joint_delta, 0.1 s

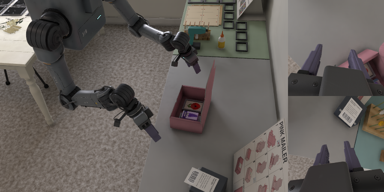R joints -6 -5 13 127 -6 -86 -48, 472 -316 220, 57 -8 -82, 50 -75 42, 36. L joints 13 22 -33 106 18 -102 64, 490 229 139, 24 28 -93, 76 -65 0, 60. Torso joints 609. Base. Camera 779 -989 1131, -32 65 -68, 93 35 -10

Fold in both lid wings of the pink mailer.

R514511480493491480498500 L510534460513474520493476 B500500500
